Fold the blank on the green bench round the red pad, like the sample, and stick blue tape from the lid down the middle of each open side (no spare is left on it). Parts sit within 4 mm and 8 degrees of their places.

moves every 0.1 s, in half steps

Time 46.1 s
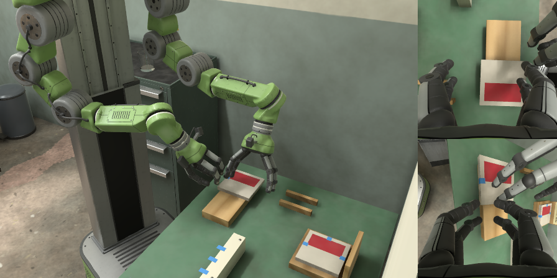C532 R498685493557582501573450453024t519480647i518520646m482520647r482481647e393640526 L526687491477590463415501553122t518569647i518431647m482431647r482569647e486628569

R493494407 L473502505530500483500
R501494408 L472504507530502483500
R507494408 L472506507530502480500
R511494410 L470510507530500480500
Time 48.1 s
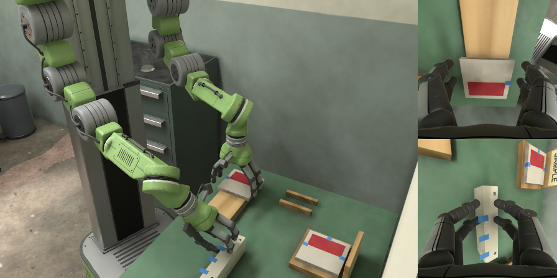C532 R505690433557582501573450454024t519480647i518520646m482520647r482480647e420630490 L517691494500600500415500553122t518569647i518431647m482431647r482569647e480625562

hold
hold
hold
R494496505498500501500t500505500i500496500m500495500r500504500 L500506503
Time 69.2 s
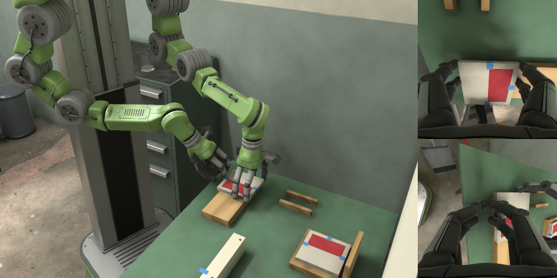C532 R506696514556583501573450454000t519494646i518509647m482508646r482473647e395639527 L528695497500600500447500415106t518563647i518442648m482442647r482563647e485620559

R496488501r500499500
R494464502
R505458496
R523474486
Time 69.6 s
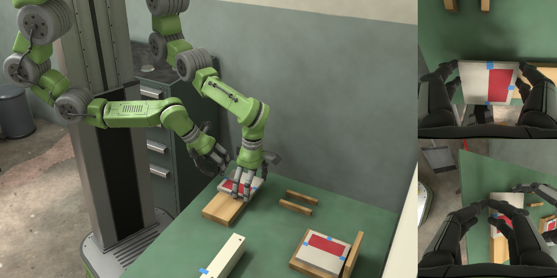C532 R506691514557582501573450454000t519494646i518509647m482507646r482473647e395638528 L528695497500600500448500415106t518563647i518442648m482442647r482563647e485620559

R530494480
R529506481
R520510486
R514506491
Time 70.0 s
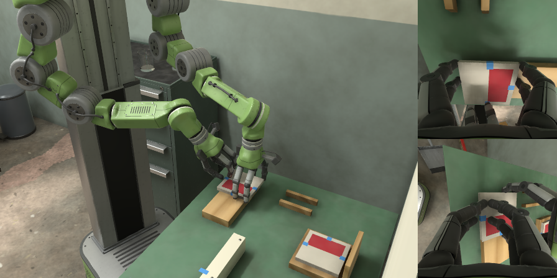C532 R512691510556583501573450454000t519494646i518509647m482508646r482473647e401637526 L528695497500600500447500415106t518563647i518442648m482442647r482563647e485620559

R506502495
R502500499
hold
hold
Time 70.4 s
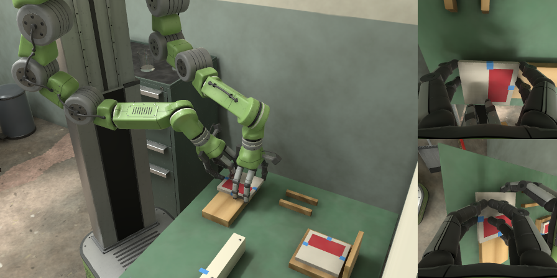C532 R513691509556583501573450454000t519494646i518509647m482508646r482472647e402638526 L528695497500600500448500415106t518563647i518442648m482442647r482563647e485620559

R488494507t500489500i500508500m500509500r500514499 L498500501t500497501i500504501m500505501r500495501
R476486512t500484500i500514500m500515500r500510499 L498498501t500499500i500500501m500500501r500500501
R472472497t500483500i500515500m500516500r500503499 Lt500501500i500499500m500499500r500501500
R475460476r500496500 Lt500502500i500499500m500499500r500502500
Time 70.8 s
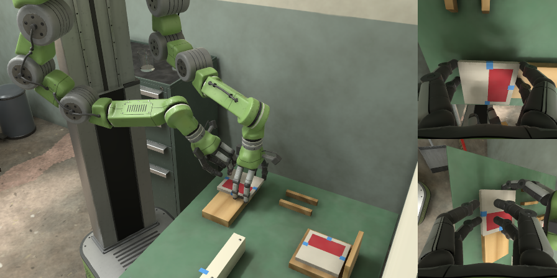C532 R509687509557582501573450454027t519478646i518521646m482521646r482480646e399637526 L528695497500600501447501415108t518565647i518440648m482440647r482564647e485620560

R475458461 Lt500503500i500498500m500498500r500502500
R475462451 Lt500503500i500497500m500497500r500503500
R475468442r500498500 Lt500504500i500493500m500493500r500506500
R478472435 Lt500502500i500494500m500494500
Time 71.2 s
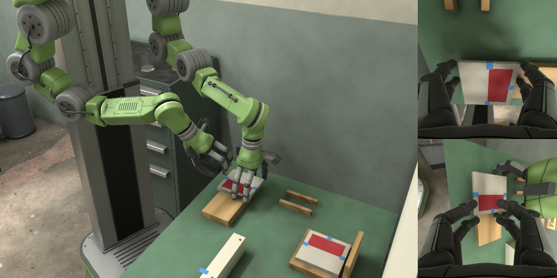C532 R504680498557582501573450454033t519475646i518525647m482525646r482476646e397635525 L528695497500600501447501415118t518569647i518435648m482435647r482570647e485620559

R484478430 Li500495499
R490484425 L498498501m500498500
R496488423 L498494501
R497492427 L498486501r500499500
